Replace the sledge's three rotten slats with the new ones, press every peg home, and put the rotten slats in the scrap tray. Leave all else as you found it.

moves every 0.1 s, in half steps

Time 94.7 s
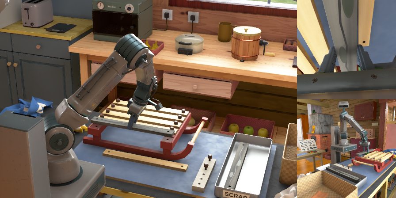C525 R482742701472596510463500407039e482631628

R569460477497526496500
R582476472495532497500
R582488472495534497500
R582492472495532497500
R584494470497532494500
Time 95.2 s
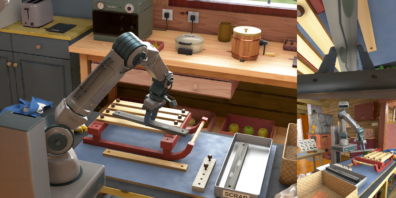C525 R502735694478597514439498421039e482628622

R584496472497534494500
R582494472497534496500
R582494472500534498500
R584494472499534496500
R584494472499532496500
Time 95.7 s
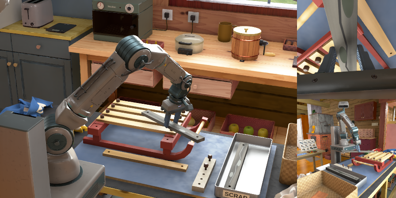C525 R525734687487597518417499445039e485630619

R582492472500532498500
R584492472500534498500
R584494472502534498500
R582494472502534498500
R584494470502534498500
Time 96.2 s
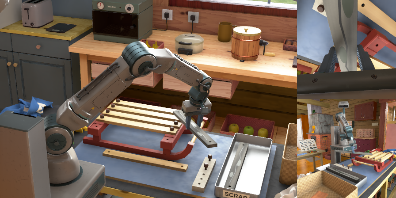C525 R548732679495597522404501473039e490635618

R584494470504534497500
R584494472504534499500
R584494470504534499500
R582498472504532499500
R582508472506532499500
